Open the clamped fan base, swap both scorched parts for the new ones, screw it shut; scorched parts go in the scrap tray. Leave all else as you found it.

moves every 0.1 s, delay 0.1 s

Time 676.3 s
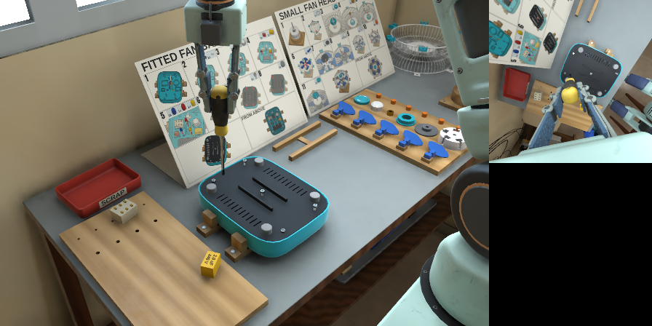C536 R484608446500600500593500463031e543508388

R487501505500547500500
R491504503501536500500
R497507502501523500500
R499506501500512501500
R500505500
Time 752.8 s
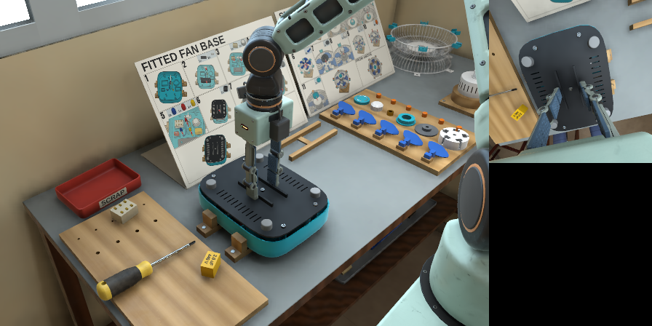C536 R506649436500600500575500567045e573526414

R505481502499500501500
R510482507
R523488516498500503500
R535496523496500504500
R542500527495500505500e542513501
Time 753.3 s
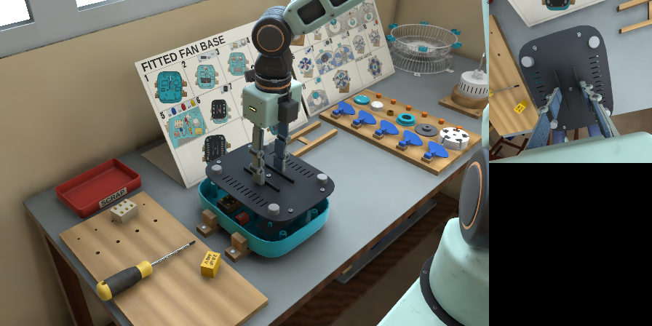C536 R511642440498600499574502567045e580524412

R542500527496500504500e541515501
R542500526496500504500
R542500527496501504500
R543501528496501504500
R540504526496500504500e528522500
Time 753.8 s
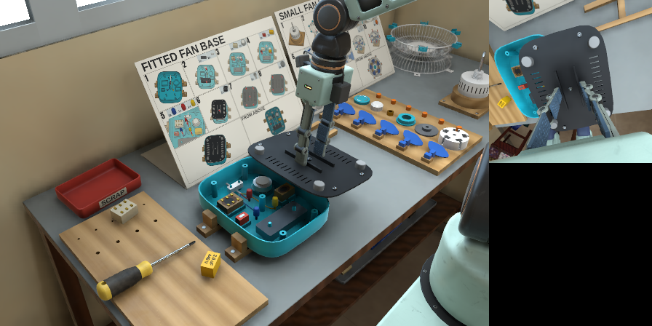C536 R534642454489599490574515566045e602532411

R533514521497500504500
R524524516498500502500
R512530509499500501500
R504532503
R501527500e500515507
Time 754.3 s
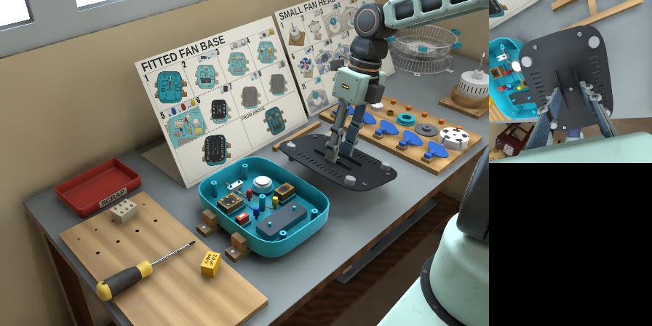C536 R549653464482597484573524565045e611546415

R500519500e500511505
R500512500e500507503
R500506500e500504502
hold
R499500500
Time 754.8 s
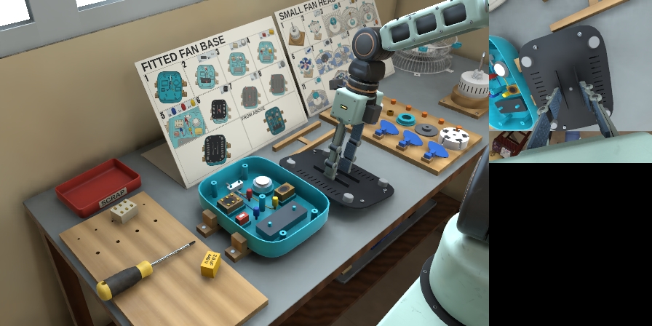C536 R550661464483597485573523565045e611550416

hold
hold
R500500500
R500500500500500500512
hold
